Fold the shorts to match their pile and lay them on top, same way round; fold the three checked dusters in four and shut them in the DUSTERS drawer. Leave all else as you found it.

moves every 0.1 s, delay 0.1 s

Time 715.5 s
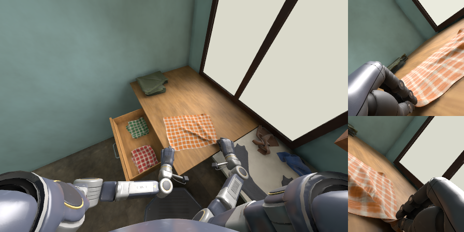C552 R577685331500579561499439579000t513543623i522552626m505548625r487549622l472551610e530634230 L499685317504579561495562421000t515456623i523451625m505456623r490457557l478459552e423632255 E500552

Rt502480502i499515499m500511501r501508499 L499499498499500500500t499522502i500483499m501484502
R501499499499500500500t500489501i500509499m500510500r500505499l501506499 Lt499513501i500489499m500489501r500501503l500501503
Rt500497500i500503500 L500500498499500500500t500503500i500495500
R500500498499500500500t500501500i500499500 Lt500499500
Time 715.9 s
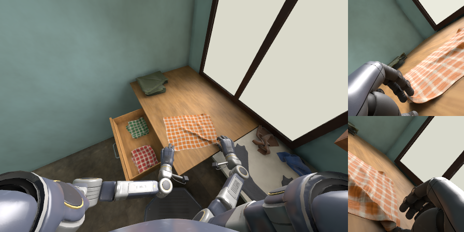C552 R578685331500580560499440580024t515526625i521568625m504563625r488564621l472567609e530634230 L499685316504580560495560420025t515475625i524433625m506437625r490460565l478461559e422631255 E500552

R500500498r500501500 L499499499499500500500
hold
hold
hold
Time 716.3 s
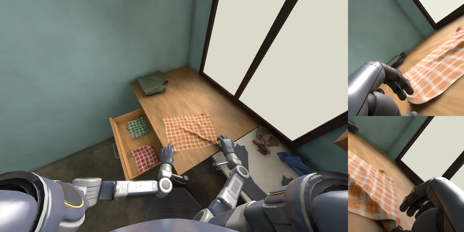C552 R578685331500581559499441581025t515526625i521567625m504567625r487567622l472570609e530634230 L498685316504581559495559419025t515474625i524433625m506434625r490460566l478461560e422631255 E500552

hold
hold
R501498497499500500500 L500499497499500501500
R503498496497500500500 L500498495498500501500
R504497494496500500500 L499497493496500500500
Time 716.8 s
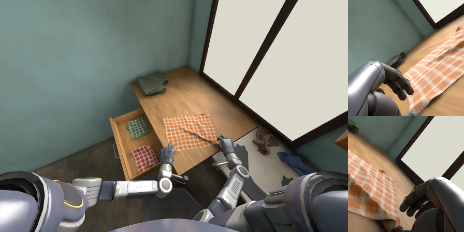C552 R578685330500581559499441581025t515526625i521567625m504567625r487567622l472570609e530634230 L498685315504581558494558419025t515474625i524433625m506434625r490460566l478461560e422631255 E500552

R504495492496500500500 L498496491495500500500e495496506
R504495491495500500500 L498496490495500500500e495496509
R505495492495500500500 L498495490495500501500e496496508
R505491494495500500500 L498490492495500501500e495496505
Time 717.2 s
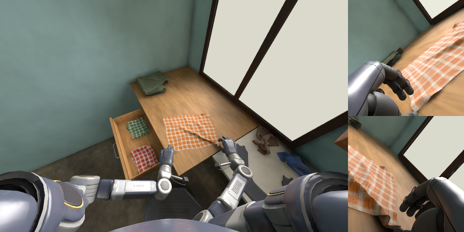C552 R580683327500585553499447585025t515526625i521567625m504567625r487567622l472570609e529633229 L498684312504585553494553415025t515474625i524433625m506434625r490460566l478461560e420630258 E500552

R504485495494500500500 L499485494494500500500
R503481495493500500500 L499482495493500500500
R502480496493499500500 L498480496493500501500
R502480499493499500500 L498480498493499501500
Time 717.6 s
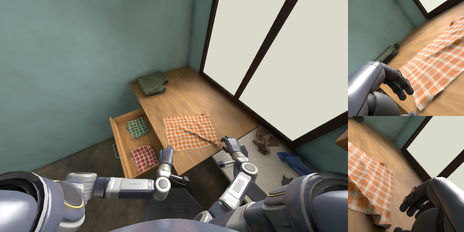C552 R582678325500589545499455589025t515526625i521567625m504567625r487567622l472570609e529633228 L497678309503590544494545411025t515474625i524433625m506434625r490460566l478461560e417628259 E500552

R502480502493498500500 L498480502493499500500
R501480509494495500500 L497480508494498500500
R500481515494493500500 L496481515495497500500
R499481518494492499500 L496482517494496500500
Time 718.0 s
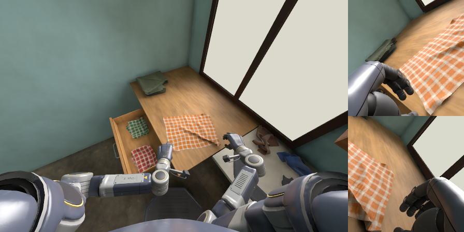C552 R582669326498594535495465594025t515526625i521567625m504567625r487567622l472570609e535635229 L496669310502594535496535406025t515474625i524433625m506434625r490460566l478461560e415627259 E500552

R499481518494491499500 L496481518494496501500
R498482518494491499500 L497481518495496501500
R498482517495492500500 L496482517495497500500
R499485513496494500500 L497485513496497500500
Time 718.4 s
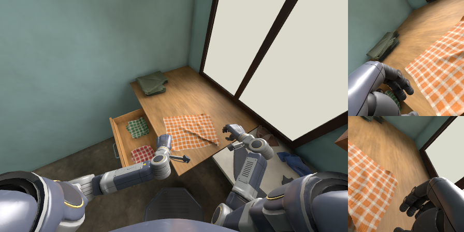C552 R582661334496597525482475595025t515526625i521567625m504567625r487567622l472570609e552639235 L494661318499597526501526403025t515474625i524433625m506434625r490460566l478461560e420630256 E500552

R499489509497496500500 L497490509497498500500
R499494504 L498495504
R499497501500499500500
hold
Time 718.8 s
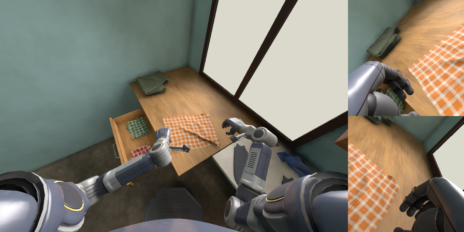C552 R581657338495598520476479595025t515526625i521567625m504567625r487567622l472570609e562639239 L493657322499598521504521402025t515474625i524433625m506434625r490460566l478461560e424632254 E500552

hold
R499503500 L505503500499500500500
R498507501499500499500 L512506502
R497511501497501499500 L519510503498500500500
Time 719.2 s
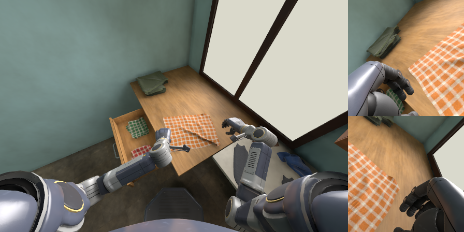C552 R581657339495598520476479595025t515526625i521567625m504567625r487567622l472570609e562639240 L494657322499598520504520402025t515474625i524433625m506434625r490460566l478461560e425633254 E500552

R496513502497501499500 L524513504497500500500
R495514503497501499500 L526515504497500500500
R494514503497501500500 L526515505497500499500
R494514502497501499500 L526514506497500499500
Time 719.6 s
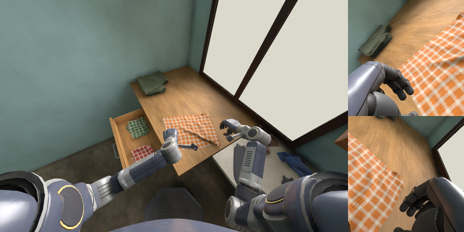C552 R579663340496599515476484596025t515526625i521567625m504567625r487567622l472570609e562639240 L503663324498599516504516401025t515474625i524433625m506434625r490460566l478461560e436635256 E500552

R494514502497501499500 L526514505497500499500
R495514502497501499500 L526513504497500499500
R496513502497501499500 L526513504497500500500
R495513502497500499500 L525514505497500500500
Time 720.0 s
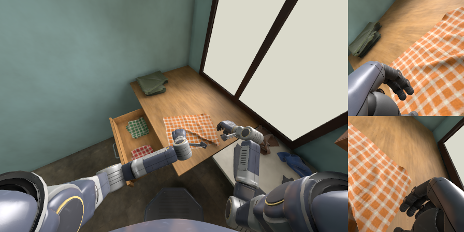C552 R577670341497599510478489597025t515526625i521567625m504567625r487567622l472570609e563639240 L515670327499599510504510401025t515474625i524433625m506434625r490460566l478461560e443632268 E500552

R495514502497501500500 L522514505497500499500
R496515502497501499500 L517514504498500499500
R496515501498501499500 L513515504498500500500e511493511
R496515500498502500500 L511516503498500500500e511493510
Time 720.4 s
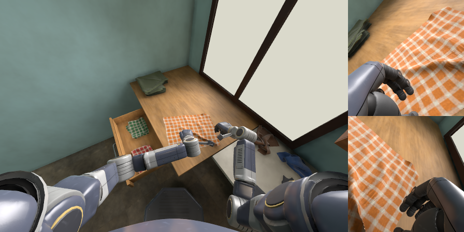C552 R575676342499600505479495598025t515526625i521567625m504567625r487567622l472570609e563639241 L525676329499600506505506400025t515474625i524433625m506434625r490460566l478461560e451629276 E500552

R497515500498502500500 L510515503498500499500
R498512500499501499500 L508512503498500499500
R498508499499501499500 L505507502
R498503499 L502503500
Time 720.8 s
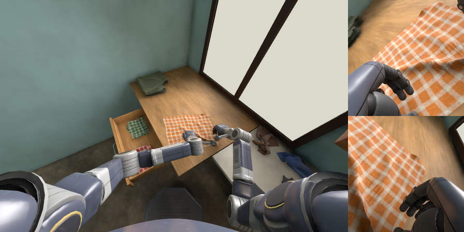C552 R574683342499600502481497598025t515526625i521567625m504567625r487567622l472570609e564639241 L530683331500600502505502400025t515474625i524433625m506434625r490460566l478461560e456627279 E500552

hold
R499499499
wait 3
L499500499
hold
hold
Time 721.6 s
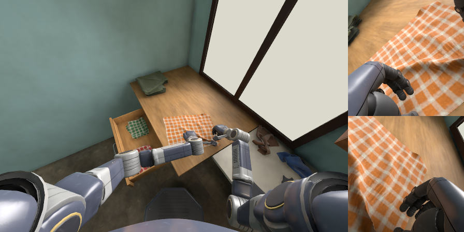C552 R574684342500600502482498598025t515526625i521567625m504567625r487567622l472570609e563639241 L531684331500600502505502400025t515474625i524433625m506434625r490460566l478461560e456626279 E500552

hold
R499501499 L499501500
R499503499 L499502500
R499504499 L499504499
R500505499 L499506499
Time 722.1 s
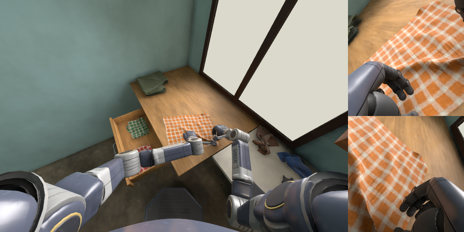C552 R574685342500600502482498598025t515526625i521567625m504567625r487567622l472570609e563639241 L531685331500600502505502400025t515474625i524433625m506434625r490460566l478461560e456626279 E500552

R500506499 L499506499
R499506499 L499506499
R499504499 L499505499
R499502500 L499503499
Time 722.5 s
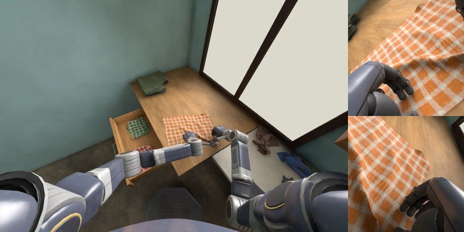C552 R574688342500600502482498598025t515526625i521567625m504567625r487567622l472570609e563639241 L530688331500600502505502400025t515474625i524433625m506434625r490460566l478461560e457627279 E500552

hold
hold
R500502500
R501502501 L499502499
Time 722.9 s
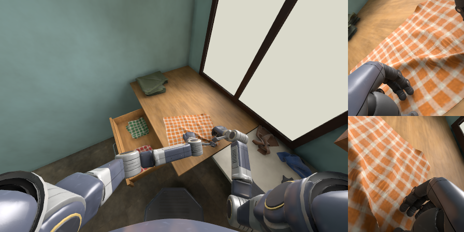C552 R574688343500600502482498598026t515526625i521567625m504567625r487567622l472570609e564639242 L531688332500600502505502400025t515473624i524433625m506434625r490460566l478461560e457627279 E500552

R503502502t500501499e508499503
R504502503t500502499
R505501504t499502499
R504501504t499501500 Lt501500500
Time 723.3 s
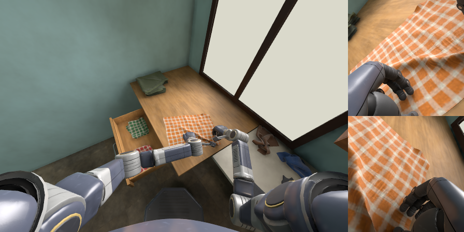C552 R576688344500600502482498598025t516527624i521567625m504567625r487567622l472570609e566638243 L531688332500600502505502400025t515473624i524433625m506434625r490460566l478461560e457627279 E500552

R504501504
R505501503
R505501503
R504501504t498499501 Lt501499500
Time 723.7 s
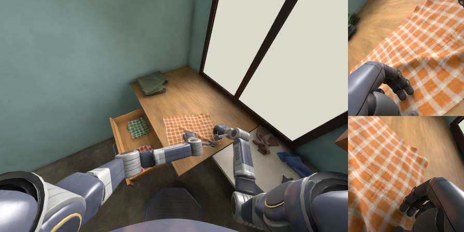C552 R578688346500600502482498598024t516528624i521567625m504567625r487567622l472570609e568638244 L531688332500600502505502400025t515473624i524433625m506434625r490460566l478461560e457627279 E500552

R504501503
R503501502
hold
Rt498499500
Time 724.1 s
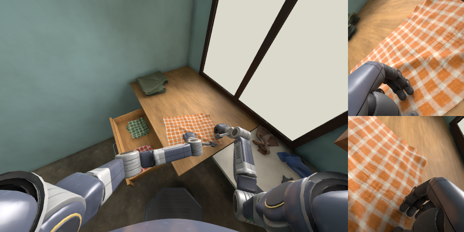C552 R579688348500600502482498598024t515527625i521567625m504567625r487567622l472570609e570637246 L531688332500600502505502400025t515473624i524433625m506434625r490460566l478461560e457627279 E500552

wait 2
R500496499 L500497499
R500491499 L499491499
R500488499t500499500 L499488499500501500500
R499488499t501500500 L499488498t499501500
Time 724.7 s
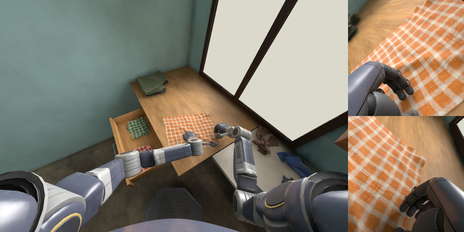C552 R579686347500600502482498598025t514527625i521567625m504567625r487567622l472570609e570637245 L530687331500600502505502400024t516473624i524433625m506434625r490460566l478461560e456627279 E500552

R499492499 L499492499
hold
R499499499
hold
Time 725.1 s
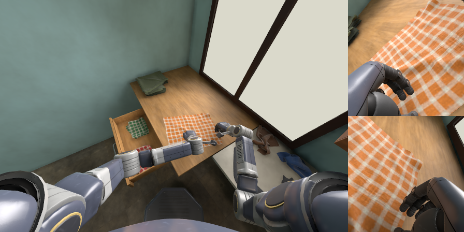C552 R579683347500600502482498598025t515526625i521567625m504567625r487567622l472570609e570637246 L530684331500600502504502400025t515473624i524433625m506434625r490460566l478461560e456627279 E500552

Rt500496500i500504500m500504500r500504500l500504500 L499499499t500504500i500496500m500495500
R498496501t500488500i500512500m500512500r500511500l501510500 L495496501500499500500t500513500i500487500m500487500
R496493503500499500500t500480500i500520500m500520500r500515500l500520500 L489494504t500520500i500480500m500479500
R493490505t500482500i500518500m500517500r500514500l500515500 L484491507500499500500t500518500i500483500
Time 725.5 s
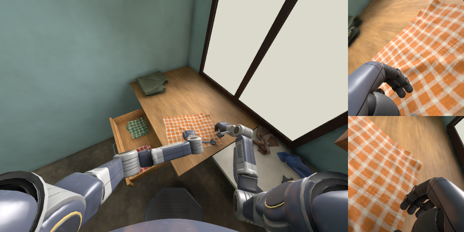C552 R579683348500600502482498598039t515520625i521574625m504574625r487574622l473576609e570637246 L529682332500600502504502400040t515481624i524425625m506425625r490460566l478461560e455627279 E500552

R491488507500499500500i500511500r500512500 L480488510500499500500t500511500e485501501
R491487508500499500500l500502499 L478487511500499500500e484500501
R491487508500499500500 L478487511500499500500
R492487507500498500500m500501500l500502500 L478487510500498500500m500499500
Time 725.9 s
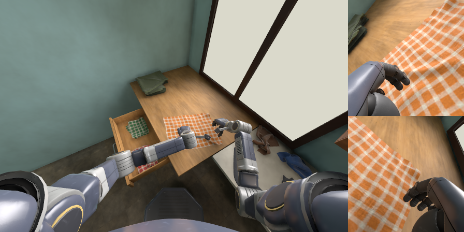C552 R575677351500600502480498598068t514505625i521589625m504588625r487588622l473589609e573637249 L521677336500600502506502400068t515495624i524412625m506412625r490460566l478461560e450627279 E500552

R492487507 L478487510
R492486507500499500500 L478487511500499500500
R491487507500499500500 L478487511500499500500
R491487508501499500500 L478487510500498500500
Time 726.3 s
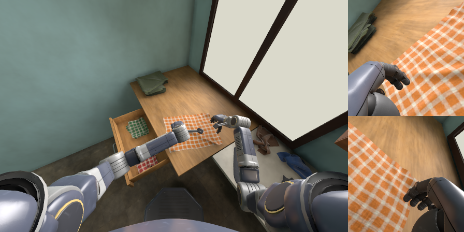C552 R572672355500600501478499597069t514505625i521589626m504589625r487589622l472591609e575635253 L511672341500600502508502400069t515495624i524412625m506411625r490460566l478461560e444628277 E500552

R491487507500498500500 L479488509
R493489505 L483490508e491498502
R496492503 L488493506500499500500e493497503
R498495501 L494496502
